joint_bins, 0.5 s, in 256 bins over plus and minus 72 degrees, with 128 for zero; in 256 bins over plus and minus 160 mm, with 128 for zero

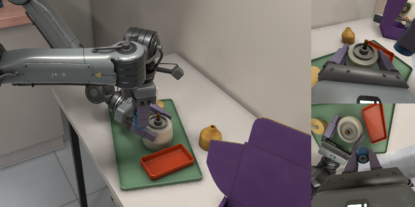R joints -14 -3 -11 107 -62 -96 -127, 292 -97 139, 0 0 -100, 32 -95 0, 33. L joints -21 -10 -15 65 -15 26 155, 344 -46 63, 86 -46 -23, -48 -88 0, 84. Torso joints 727. Base. Camera 319 -773 704, 1 79 -61, 100 1 4

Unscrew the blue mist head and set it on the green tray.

136 165 94 111 160 164 165 63 128 128 128 128 128 128 128 193 128 128 128 128
